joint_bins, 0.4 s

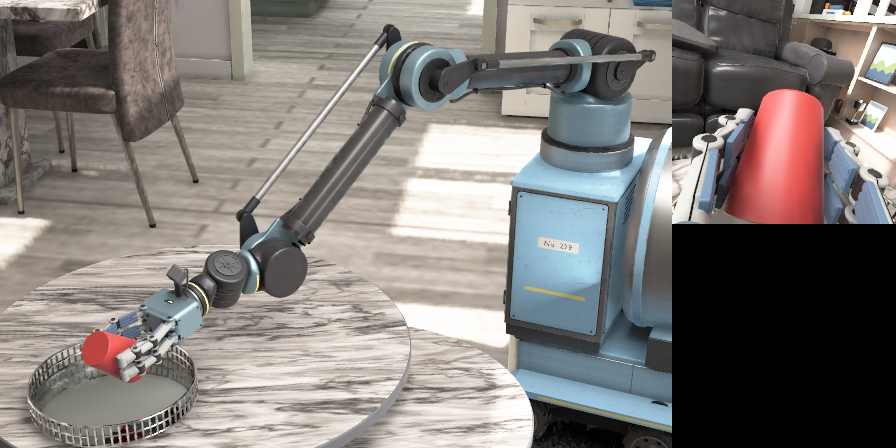R joints -63 83 130 61 17 117, 723 1060 584, 20 97 -12, 98 -20 0, 63. Camera -221 2156 1459, 41 -81 -42, -90 -44 -1

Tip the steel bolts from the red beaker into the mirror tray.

128 128 129 128 128 128 130
